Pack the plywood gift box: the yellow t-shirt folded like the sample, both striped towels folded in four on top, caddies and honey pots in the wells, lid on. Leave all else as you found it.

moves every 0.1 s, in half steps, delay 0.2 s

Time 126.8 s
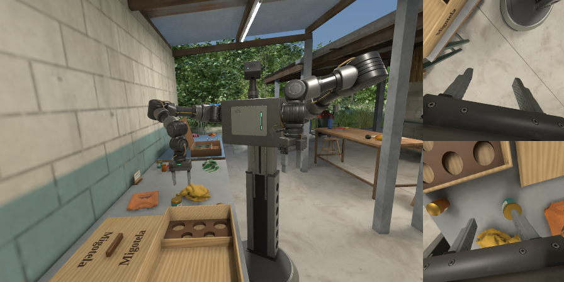C511 R452607507500600500401500512066e421509550 L567571435499600500589501546075e625483426

B500500414
B500500413
L502500500 B500500412
B500500412
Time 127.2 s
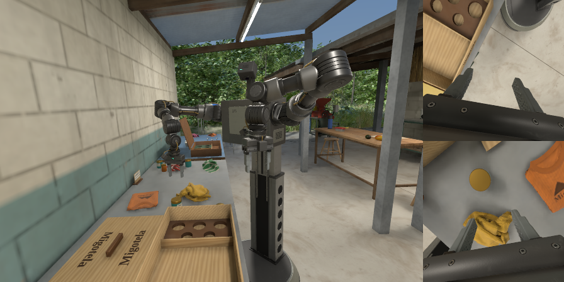C511 R441607539500600500407500537066e422509588 L534571441499600500597501522075e588483417

B500500412
B500500415
B500500417
B500500418
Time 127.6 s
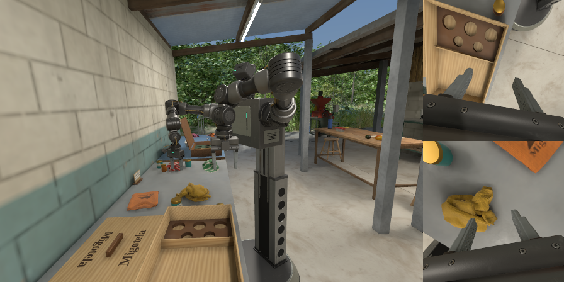C511 R439607572500600500419500559066e433509625 L504571454499600501600501497075e550483417

B500500422
B500500425
B500500428
B500500433
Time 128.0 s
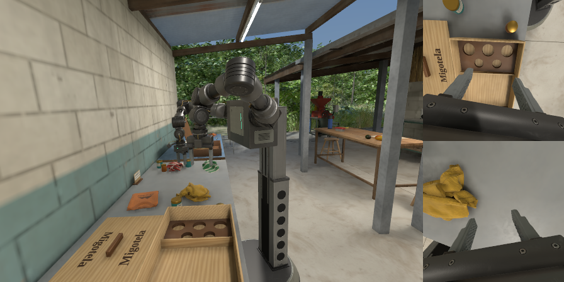C511 R444607602500600500435500576066e451509655 L480571472499600501597501474075e517483425

B500500438
R500500498 L502500498 B500500443
B500500448
R500500498 B500500453
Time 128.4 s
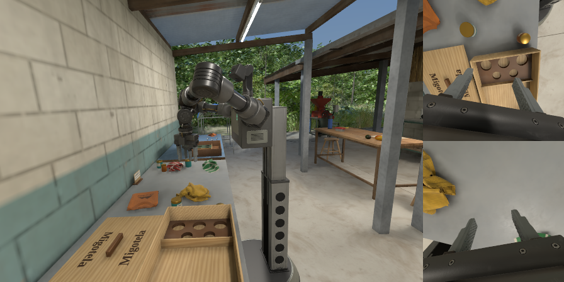C511 R453607625499600500451500587066e470509675 L464571490499600501590501456075e492483437

B500500458
B500500465
B500500472
R500498498 L500500496 B500500477
